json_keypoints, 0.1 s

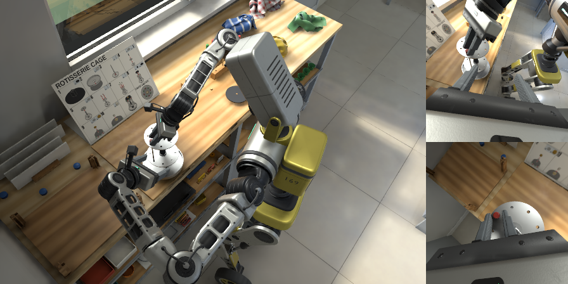R 439 111 242, 42 29 -86, 57 -82 0, 23. L 352 237 312, -10 -81 -57, -99 13 0, 80. Base. Camera -8 722 1276, 19 -55 -81, -91 -42 7
{"right": {"points": [388.0, 76.1, 344.8, 426.5, 128.8, 241.8, 451.2, 93.4, 242.0]}, "left": {"points": [364.1, 334.6, 380.6, 302.2, 243.3, 311.8, 401.4, 230.7, 311.8]}, "base": [0.0, 0.0, 0.000]}

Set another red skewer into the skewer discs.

{"right": {"points": [360.5, 72.7, 367.3, 399.4, 126.7, 264.3, 426.3, 84.4, 264.5]}, "left": {"points": [364.0, 334.5, 380.8, 302.1, 243.3, 311.9, 401.3, 230.7, 312.0]}}
